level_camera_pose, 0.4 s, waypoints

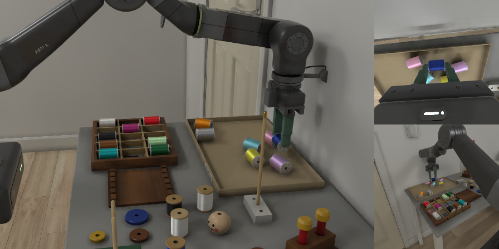R 224 413 951, 0 100 1, 16 1 -99, 42. Base. Camera 471, 0 38 93, 100 -1 0
R556603488500600501516501401042 B500500500

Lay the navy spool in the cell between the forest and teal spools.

R545595487500600501536501407039 B499500500
